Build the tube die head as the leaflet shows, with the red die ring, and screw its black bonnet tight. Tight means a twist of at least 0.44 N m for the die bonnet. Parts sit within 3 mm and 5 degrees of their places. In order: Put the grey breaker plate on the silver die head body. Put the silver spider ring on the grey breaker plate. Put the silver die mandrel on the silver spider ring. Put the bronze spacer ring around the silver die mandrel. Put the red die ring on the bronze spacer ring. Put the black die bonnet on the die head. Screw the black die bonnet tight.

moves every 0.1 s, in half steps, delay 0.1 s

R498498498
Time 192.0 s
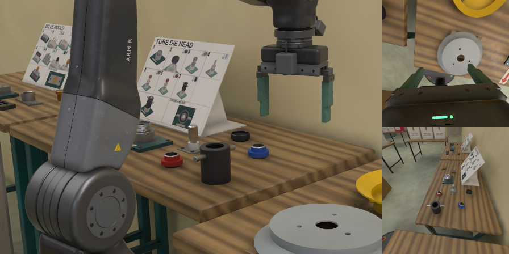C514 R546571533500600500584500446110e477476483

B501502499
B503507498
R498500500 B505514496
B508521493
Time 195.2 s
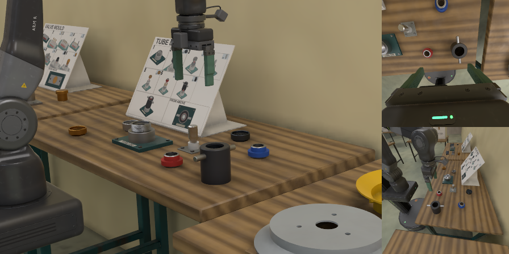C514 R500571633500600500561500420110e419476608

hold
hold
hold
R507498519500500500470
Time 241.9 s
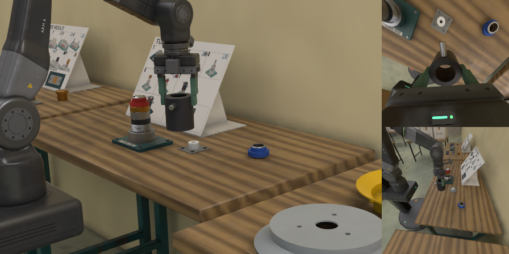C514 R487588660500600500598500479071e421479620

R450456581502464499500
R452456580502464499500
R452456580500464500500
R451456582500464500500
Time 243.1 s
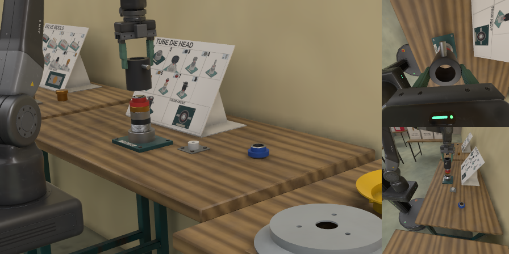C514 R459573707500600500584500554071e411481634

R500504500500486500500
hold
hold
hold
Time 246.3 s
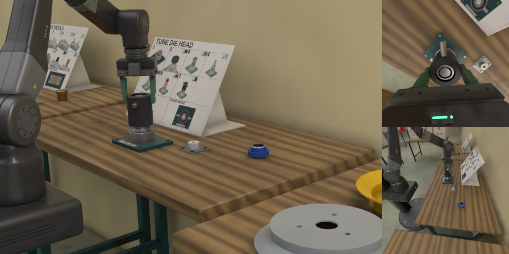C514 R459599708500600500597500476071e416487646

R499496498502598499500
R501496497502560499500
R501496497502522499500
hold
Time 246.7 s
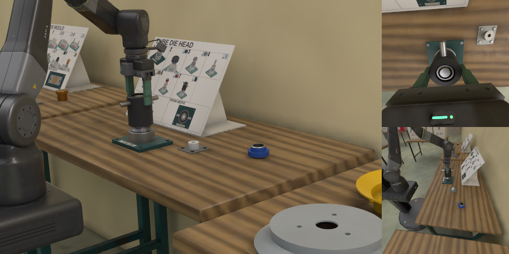C514 R459599708500600500563500422071e416487646

hold
R499502498500500500513
hold
hold
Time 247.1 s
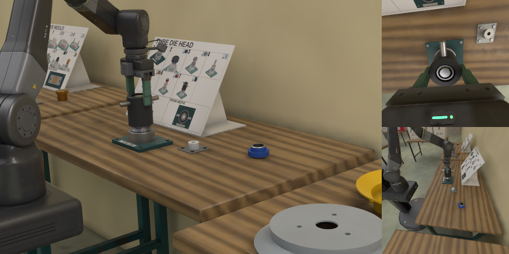C514 R459599708500600500561500421072e416487646

hold
R500494496
R500464496
R499440498
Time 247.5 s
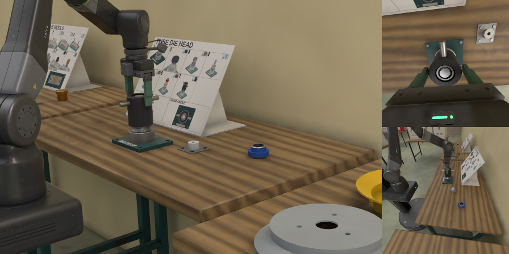C514 R459599708500600500561500421084e416487646

R499454498
hold
R501498497
hold
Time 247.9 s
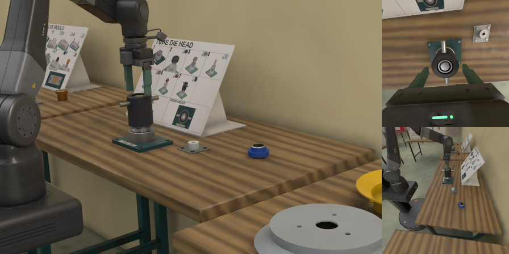C514 R459591708500600500562500421084e414485642

R503496501502500499460
R517496520502498499460
R536496537500498500460
R558500531500500500460
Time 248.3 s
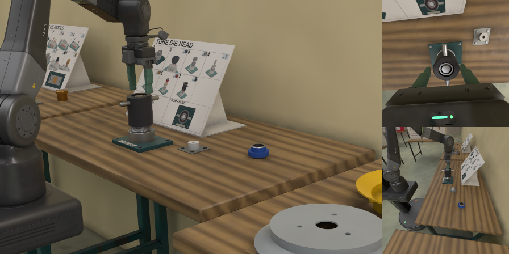C514 R462591711500600500562500422063e415486643

R567502507500500500460
R552506467500500500460
R529510432500500500460
R496520414502500499479
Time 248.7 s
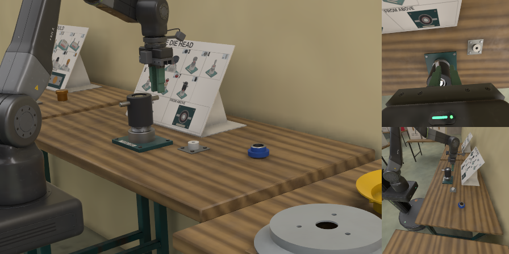C514 R474592709500600500562500422010e422490647

R467532420
R441532435
R425524456
R415514483
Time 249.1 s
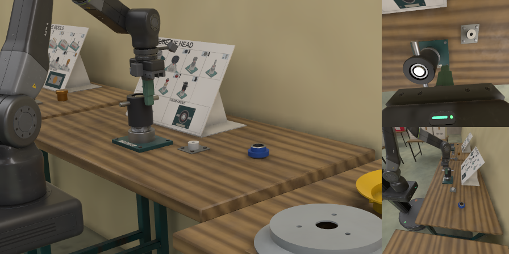C514 R465598694500600501562500422000e418484638

R414506507
R420500533
R435498555
R458500574
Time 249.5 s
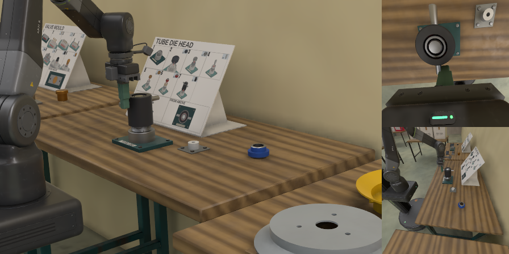C514 R448600698501600500562500422000e410482637

R481500586
R511500586
R537498578
R561498559
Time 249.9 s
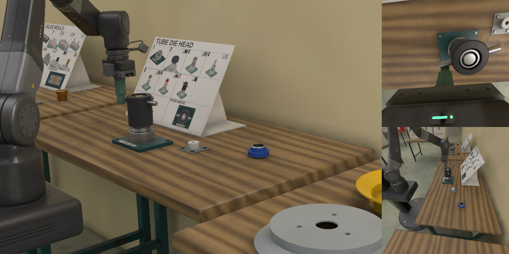C514 R447600715500600500562500422000e409487647

R576500541
R584500513
R587498486
R580498458
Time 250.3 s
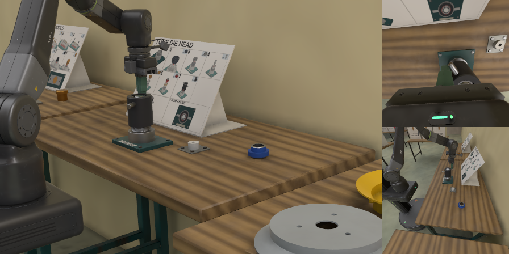C514 R465600722500600500562500422000e420495655

R563498437
R539500421
R515498412
R485498411
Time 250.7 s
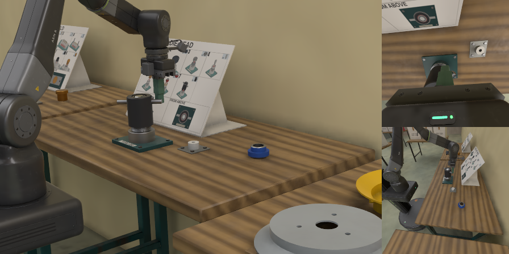C514 R474600709500600501562501422000e424492650

R461498418
R437500437
R422500458
R412500485
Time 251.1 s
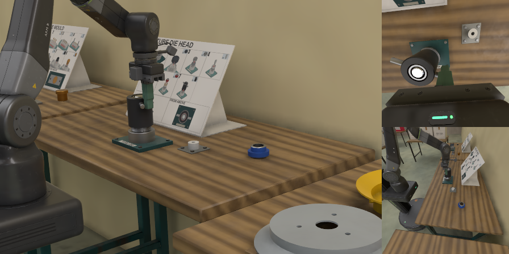C514 R463600693501600501562500422000e416483637

R411500511
R423500539
R438498560
R461498576
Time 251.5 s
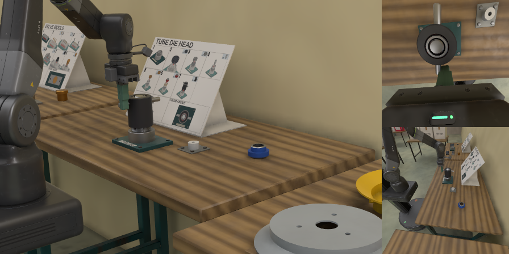C514 R448601698501600500562500422000e410482637

R485500585
R516500586
R540500576
R566500556
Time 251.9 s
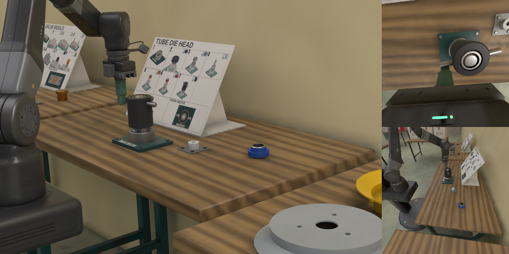C514 R447601716500600500562500422000e410488648

R580498537
R587498506
R586500480
R575498454
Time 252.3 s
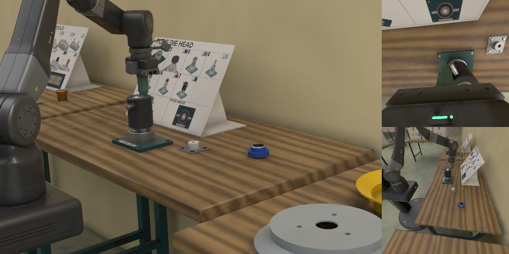C514 R464601722500600500562500422000e418494656

R559498435
R535498417
R510500411
R480500412
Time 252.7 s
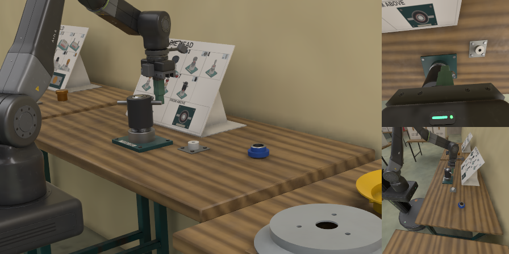C514 R474601708500600501562501422000e424492650

R456500421
R433498442
R419498462
R413500491
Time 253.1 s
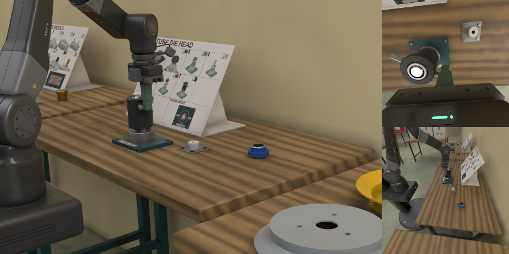C514 R464601693500600501562500422000e418485639

R412500517
R424500545
R443500564
R468500579
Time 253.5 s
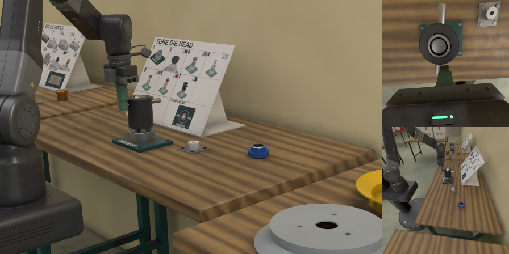C514 R446601701501600500562500422000e409483640

R493498586
R521498583
R545500573
R568500553
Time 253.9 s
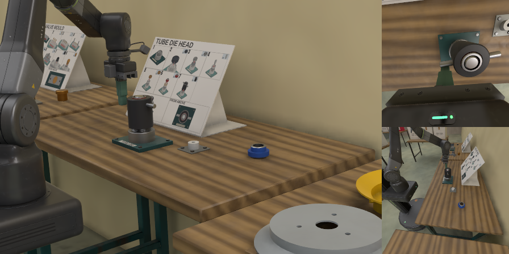C514 R449601719500600499562499422000e412490652

R576500534
R552498513
R518498503
hold
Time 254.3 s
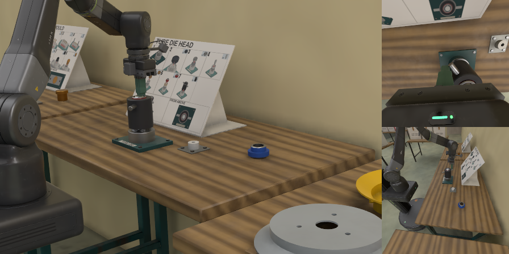C514 R460602724500600500562500422000e417495656

R498498497
R506498494
R535498484
R566500470
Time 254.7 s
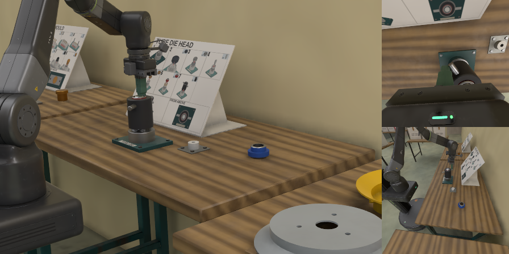C514 R461601723500600500562500422000e417494656

R573500447
R559498430
R529498415
R503498410
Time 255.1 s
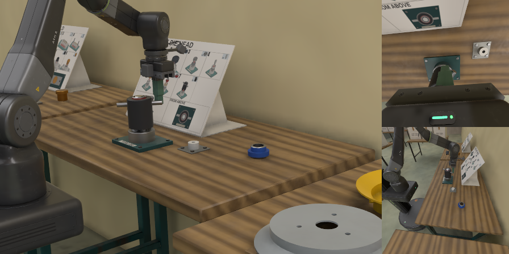C514 R474602709500600501562501422000e424492650

R475498415
R453498424
R430500444
R416500468
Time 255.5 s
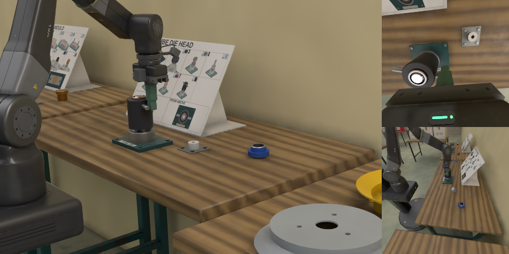C514 R467602695500600501562500422000e420486641

R413500498
R415500522
R428500547
R445500568
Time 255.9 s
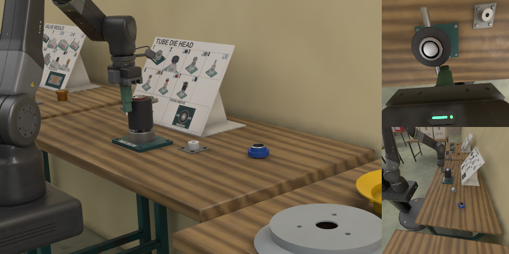C514 R448602698501600500562500422000e410483639

R472500582
R498498587
R527498581
R551500570
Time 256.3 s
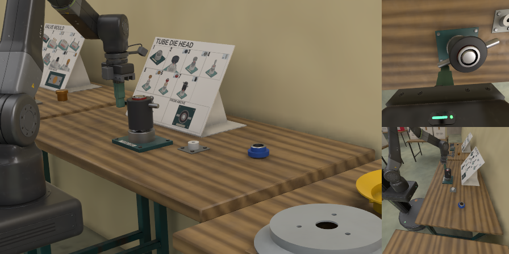C514 R446602714500600500562500422000e409487647

R572500548
R582500526
R589498497
R584498469
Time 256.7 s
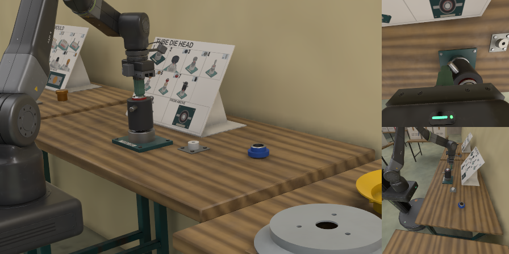C514 R463602722500600500562500422000e419495657

R570498445
R551498428
R526498426
R505498434
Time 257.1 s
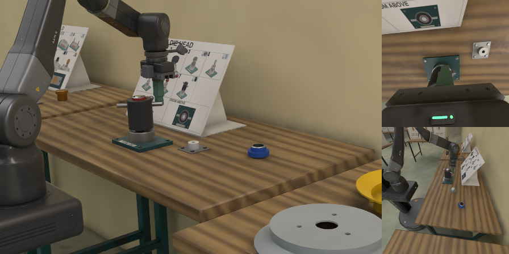C514 R474602711500600501562500422000e424494652

R493500448
R489500458
R489500465
R489500469
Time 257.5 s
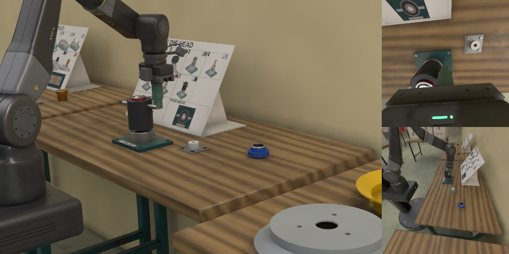C514 R473602702500600501562501422000e423489646

R489500477
R487500482
hold
hold
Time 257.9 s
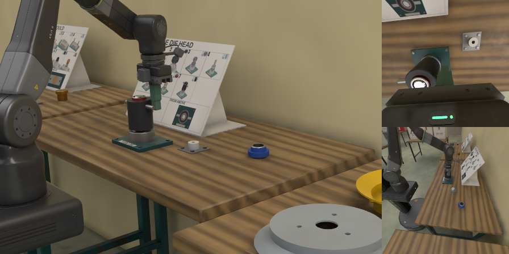C514 R472603699501600502562501422000e422488643

R492500491
hold
R493498492
R498494497
R503482501
R504454502
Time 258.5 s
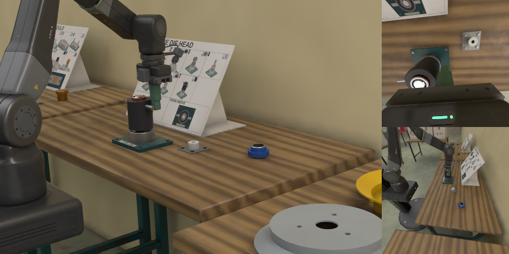C514 R472602699501600501562500422000e422488643

R503436501
R499454498
R499482498
hold
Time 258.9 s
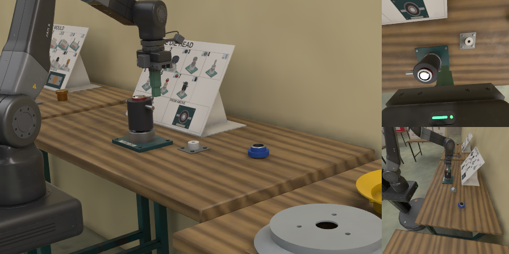C514 R473592699500600501562500422000e420485640

hold
hold
hold
R494474494500500500540
R487450489500500500540
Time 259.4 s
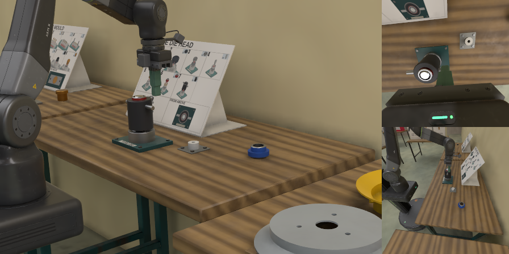C514 R473592699500600500562500422000e420485640

R473436479500500500540
R464440470500500500540
R464452470500500500540
R471468475500500500540
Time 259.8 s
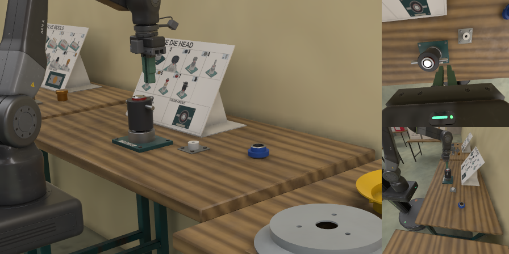C514 R467579695500600500562500422030e413480629

R484484484500500500540
R493494492500500500540
R499500498498500501530
hold
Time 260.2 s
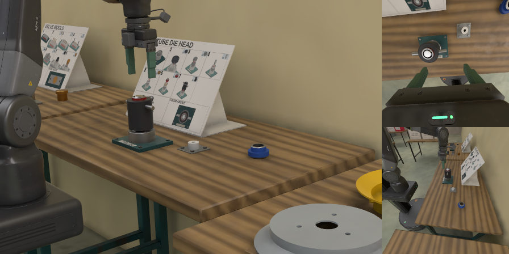C514 R464576692500600500562500422109e411479627

hold
hold
hold
hold
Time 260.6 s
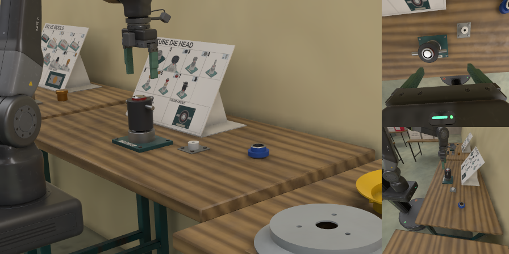C514 R464576692500600500562500422110e411479627

hold
hold
hold
hold
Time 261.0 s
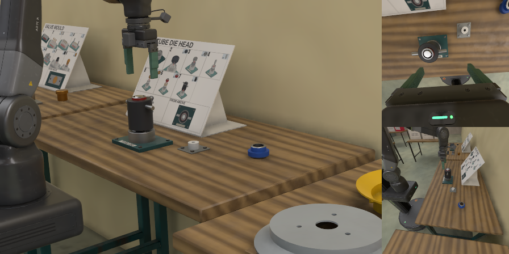C514 R464576692500600500562500422110e411479627

hold
hold
hold
hold
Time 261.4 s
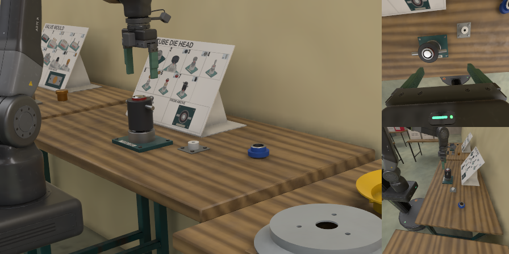C514 R464576692500600500562500422110e411479627

done
